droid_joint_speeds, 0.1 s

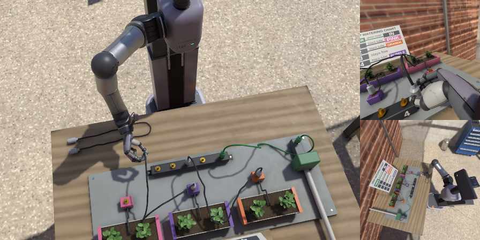R joints 123 39 -17 115 135 -66 -111, 481 -301 934, 64 62 -45, 70 -72 0, 16, tips 12 23 104, 19 51 105, 5 52 105, -9 37 47. Torso joints 831. Base. Camera 997 -300 2263, -42 13 -90, 30 95 0

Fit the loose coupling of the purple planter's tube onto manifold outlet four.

[-0.10, -0.03, 0.18, -0.07, 0.11, 0.00, -0.05, 0.99, 0.004, 0.045, -0.019, -0.001, -0.020, -0.010, 0.000, -0.011, -0.004, 0.000, 0.000, 0.000, 0.000, 0.000, 0.000, 0.00]
